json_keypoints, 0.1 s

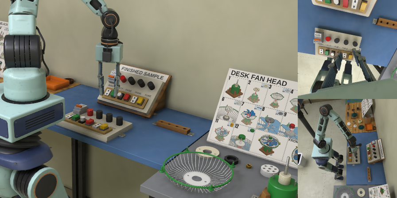R 393 -53 166, 0 0 -100, 44 -90 0, 42. Base. Camera -805 -987 704, 79 50 -35, 54 -84 5
{"arm": {"points": [392.2, -53.4, 286.2, 379.0, -25.7, 166.1, 406.3, -81.0, 166.2]}, "base": [0.0, 0.0, 0.000]}

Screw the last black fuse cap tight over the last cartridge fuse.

{"done": true}
